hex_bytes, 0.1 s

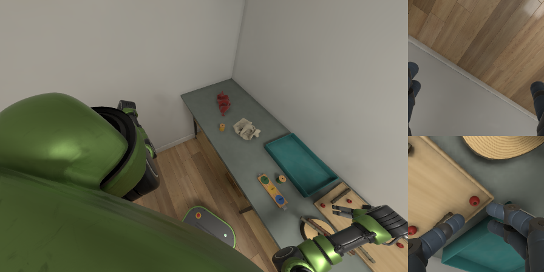R 657 745 69, -5 96 28, -97 -11 21, 26, tips 0 -22 145, 12 21 146, -12 21 146. L -485 783 526, 0 100 0, -53 0 -85, 126, tips 0 75 145, 12 -74 147, -12 -74 147. Base. Camera 856, 0 83 56, 100 0 0

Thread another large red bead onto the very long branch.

7DD80383882E7B38D0CB8800800800800800800800800800800800800800800800000800800800800800800800800800800800800
